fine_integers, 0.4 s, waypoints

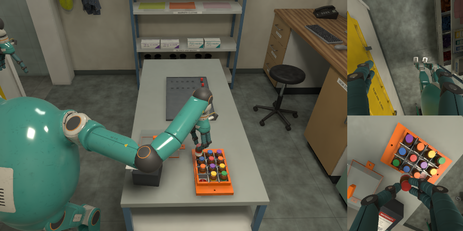R 191 -674 1006, 0 0 -100, -64 -77 0, 14, tips 0 -16 145, 12 15 146, -12 15 147. L 376 355 1126, 0 0 -100, 0 -100 0, 126, tips 0 75 145, 12 -74 147, -12 -74 147. Base. Camera -618 -786 1772, 77 21 -61, 26 -96 0
19084,-67373,100589,-29548,10621,-4,1391,0,-1605,14533,1151,1483,14556,-1151,1509,14675,37558,35487,112594,31395,29,14,12610,0,7512,14545,1151,-7407,14654,-1151,-7407,14654,0,0,0

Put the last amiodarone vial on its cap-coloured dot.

12411,-70776,98704,-29204,11592,60,0,0,-977,14344,1152,1181,14430,-1151,961,14464,37558,35479,112569,31402,28,2,12610,0,7512,14545,1152,-7407,14654,-1151,-7407,14654,11,-2,1
